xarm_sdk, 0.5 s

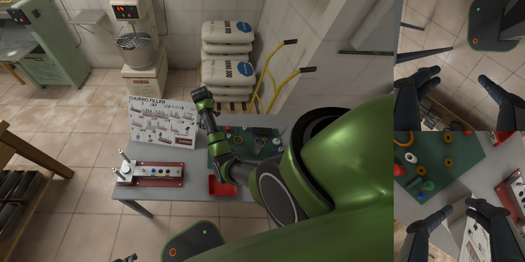R 585 -344 990, -16 15 -98, -46 86 20, 22, tips 0 -20 145, 12 19 147, -12 19 147. L 139 216 898, 27 -2 -96, -96 7 -27, 70, tips 0 44 145, 12 -43 147, -12 -43 147. Base. Head -28 54. Camera 96 -34 1736, 51 -27 -81, -47 -88 0
right.set_servo_cartesian([584.9, -343.8, 990.1, 168.2, -3.8, -151.0])
right.set_gripper_position(150)
right.move_thumb(0.0, -20.2, 145.2)
right.move_index(11.5, 19.3, 146.6)
right.move_middle(-11.5, 19.1, 146.6)
left.set_servo_cartesian([138.8, 215.8, 897.6, -164.2, 0.0, -94.4])
left.set_gripper_position(470)
left.move_thumb(0.0, 43.9, 145.3)
left.move_index(11.5, -42.9, 146.5)
left.move_middle(-11.5, -42.9, 146.5)
base.move(0.0, 0.0, 0.0)
head.move(-27.9, 54.4)

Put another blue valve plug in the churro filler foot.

right.set_servo_cartesian([641.9, -443.0, 927.8, 171.2, -0.5, -149.2])
right.set_gripper_position(148)
right.move_thumb(0.0, -20.1, 145.3)
right.move_index(11.5, 20.1, 146.7)
right.move_middle(-11.5, 18.6, 146.6)
left.set_servo_cartesian([139.2, 215.5, 897.6, -164.2, 0.0, -94.4])
left.set_gripper_position(474)
left.move_thumb(0.0, 43.7, 145.3)
left.move_index(11.5, -43.3, 146.5)
left.move_middle(-11.5, -43.3, 146.5)
base.move(0.0, 0.1, 0.0)
